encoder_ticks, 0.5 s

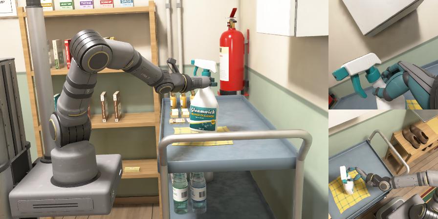R joints -123 -32 -86 126 18 -27 34, 489 285 1083, 28 93 -25, 96 -29 0, 23, tips 14 20 105, 17 56 105, 4 56 105. Torso joints 496. Camera 363 -995 1304, -2 97 -24, 100 1 -5
644,1688,1068,3486,2255,1743,2439,23,14,20,105,17,56,105,4,56,105,496

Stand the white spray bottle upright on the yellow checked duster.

582,1656,1015,3508,2219,1686,2448,9,19,57,87,17,31,95,4,46,101,497
